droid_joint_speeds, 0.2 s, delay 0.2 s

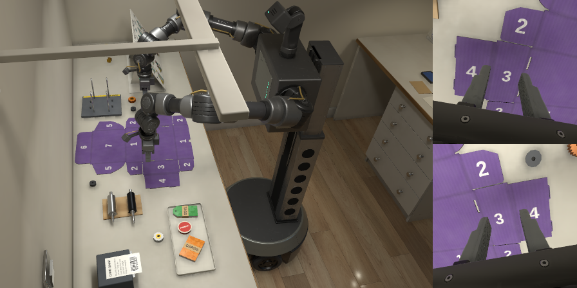R joints 104 17 -117 72 -67 22 -34, 635 -182 116, 2 11 -99, 1 -99 -11, 40. L joints 109 18 -127 77 -56 27 -27, 631 196 114, 3 -11 -99, 2 -99 11, 40. Torso joints 705. Base. Camera 611 1418 1341, -15 -71 -69, -99 14 7

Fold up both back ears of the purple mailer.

[-0.35, -0.43, -0.32, -0.93, 0.15, 0.35, -0.32, 0.63, -0.36, -0.34, -0.20, -0.77, 0.10, 0.24, -0.22, 0.64, -0.001, 0.000, 0.000, 0.00]
